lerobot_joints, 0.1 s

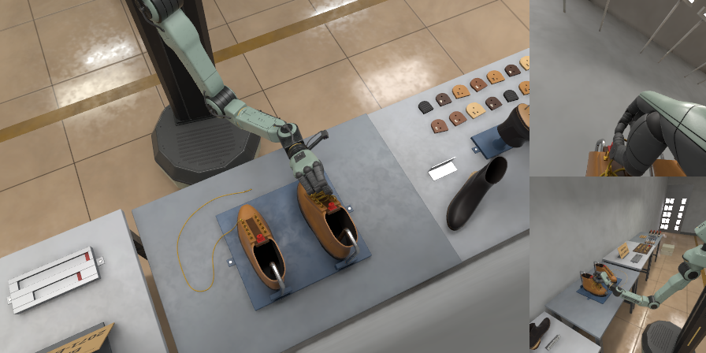R joints -35 24 92 -90 -29 100, 755 350 208, 93 29 -20, 29 -31 91, 0, tips 22 48 128, 25 63 131, 8 54 75, -14 52 67. Torso joints 460. Camera 1082 100 1236, -38 8 -92, 23 97 -2
{"j1.pos": -35.2, "j2.pos": 24.3, "j3.pos": 91.8, "j4.pos": -90.2, "j5.pos": -29.4, "j6.pos": 100.4, "grip.pos": 0, "thumb_x.pos": 22.0, "thumb_y.pos": 47.9, "thumb_z.pos": 128.4, "index_x.pos": 25.0, "index_y.pos": 63.4, "index_z.pos": 130.8, "middle_x.pos": 8.0, "middle_y.pos": 54.3, "middle_z.pos": 75.5, "ring_x.pos": -13.8, "ring_y.pos": 52.2, "ring_z.pos": 67.0, "t1.pos": 460.0}

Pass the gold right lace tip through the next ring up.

{"j1.pos": -34.3, "j2.pos": 24.1, "j3.pos": 94.7, "j4.pos": -75.8, "j5.pos": -28.4, "j6.pos": 88.7, "grip.pos": 0, "thumb_x.pos": 22.8, "thumb_y.pos": 53.9, "thumb_z.pos": 125.3, "index_x.pos": 25.8, "index_y.pos": 58.2, "index_z.pos": 127.6, "middle_x.pos": 8.0, "middle_y.pos": 53.5, "middle_z.pos": 76.1, "ring_x.pos": -13.8, "ring_y.pos": 52.3, "ring_z.pos": 67.0, "t1.pos": 460.0}
